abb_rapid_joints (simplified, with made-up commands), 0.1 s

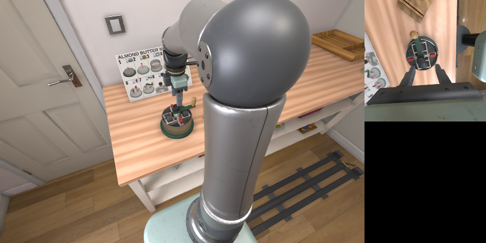R joints -8 6 -16 111 2 63 86, 451 -51 195, 0 0 -100, -100 8 0, 52. Torso joints 469. Camera 3 120 628, 58 -25 -77, -40 -92 0
MoveAbsJ [-8.3,5.9,-16.4,111.0,1.8,63.2,85.7], v10, fine, tool0;
g_MoveTo 52.1;
Set_torso [469.1];

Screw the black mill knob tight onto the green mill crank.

MoveAbsJ [-8.5,1.6,-15.8,112.0,0.5,66.4,80.2], v200, fine, tool0;
